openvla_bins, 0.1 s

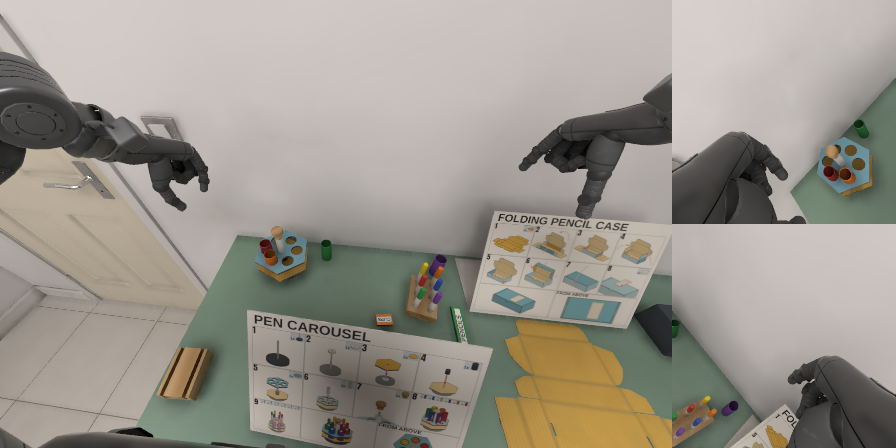R 335 -60 377, 0 69 72, -17 -71 68, 72, tips 15 -12 123, 15 105 124, 6 44 74, -10 40 66, -22 39 59. L -268 -55 452, 0 69 72, -35 67 -65, 25, tips 15 -19 124, 15 -75 125, 7 -43 74, -10 -40 66, -21 -39 59. Base. Head 5 46. Camera 689, 0 -69 -72

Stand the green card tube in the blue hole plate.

129 128 128 128 128 128 191 128 128 128 128 128 128 128 128 128 128 128 128 128 128 128 129 128 128 128 128 128 67 128 128 128 128 128 128 128 128 128 128 128 128 128 128 128 127 120 138 128 128
